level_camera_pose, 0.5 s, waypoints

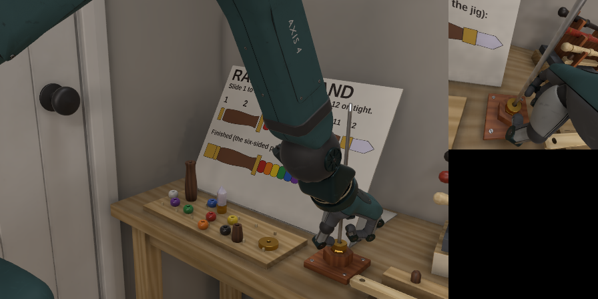R 192 388 703, -10 95 29, 95 0 32, 23, tips 17 21 107, 17 73 108, 6 43 73. Camera 434, 0 31 95, 100 0 0
R548597426490595529595500532023t500500500i500500500m500500500

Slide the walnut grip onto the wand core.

R548549425490595530595500531023m500500501
